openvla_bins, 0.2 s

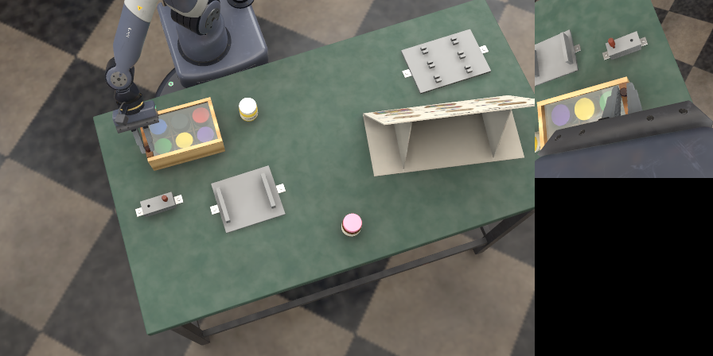R -326 -84 1690, 20 80 56, -96 27 -5, 13. Base. Camera 1652, -5 -33 -94

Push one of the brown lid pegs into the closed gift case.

128 128 128 128 128 128 57 128 128 128
